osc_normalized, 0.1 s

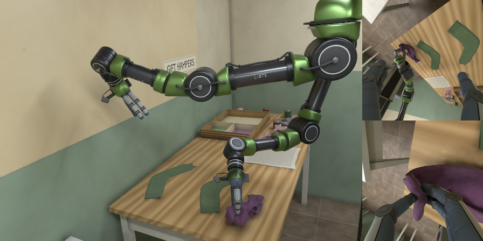R 347 294 857, -14 34 -93, 34 -86 -37, 0, tips 0 -11 145, 12 4 147, -12 5 146. L 717 334 1217, -42 -22 -88, 76 -61 -21, 126, tips 0 75 145, 12 -74 146, -12 -74 146. Base. Camera 38 1169 1500, 49 -82 -29, -87 -48 -8

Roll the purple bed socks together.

[0.008, -0.017, -0.017, 0.070, 0.031, 0.002, 1.00, 0.000, 0.000, 0.000, 0.000, 0.000, 0.000, 0.000, 0.000, 0.000, 0.000, 0.000, 0.000, 0.000, 0.000, 0.000, -1.00, 0.000, 0.000, 0.000, 0.000, 0.000, 0.000, 0.000, 0.000, 0.000, 0.000, 0.000, 0.000]
